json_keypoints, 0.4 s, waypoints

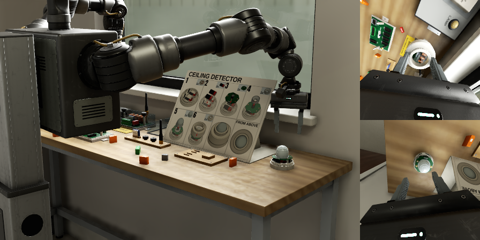R 661 -339 126, 0 0 -100, -54 84 0, 60. L 562 530 242, -1 0 -100, 93 36 -1, 53. Base. Camera -606 -1326 526, 62 75 -23, 77 -64 -1
{"right": {"points": [660.7, -339.4, 245.8, 682.8, -373.2, 125.9, 639.1, -305.7, 125.8]}, "left": {"points": [563.5, 530.1, 362.4, 596.6, 543.4, 242.1, 528.2, 517.1, 242.7]}, "base": [0.0, 0.0, 0.000]}

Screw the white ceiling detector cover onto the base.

{"right": {"points": [660.4, -339.5, 246.1, 682.4, -373.2, 126.1, 638.7, -305.7, 126.0]}, "left": {"points": [617.6, 456.8, 362.9, 648.2, 465.3, 242.8, 586.4, 448.8, 242.9]}, "base": [0.1, 0.0, 0.000]}
